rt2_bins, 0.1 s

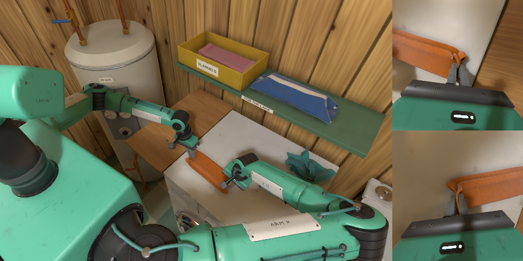R 504 -218 23, 3 25 -97, 12 96 25, 7. L 540 6 24, -3 -26 -97, 12 96 -26, 7. Base. Camera 52 -377 899, 54 39 -75, 56 -83 -3

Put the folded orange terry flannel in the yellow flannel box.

0 129 128 139 128 128 128 241 128 129 139 128 129 130 241 128 128 128
